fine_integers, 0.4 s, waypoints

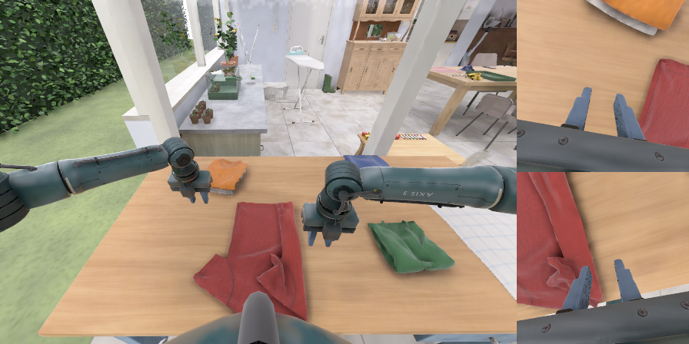R 383 -157 938, 1 0 -100, -5 -100 0, 33. L 542 194 922, 17 -2 -98, -6 -100 1, 33. Base. Head 0 39. Camera 115 0 1385, 78 0 -63, 0 -100 0
38344,-15666,93822,-31390,803,-160,3266,54232,19365,92237,31139,-846,2736,3254,0,0,0,9,6828

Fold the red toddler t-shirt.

35644,89,91961,-31344,827,-81,3266,56114,14230,91456,31138,-843,2747,3254,0,-5,-2,9,6844
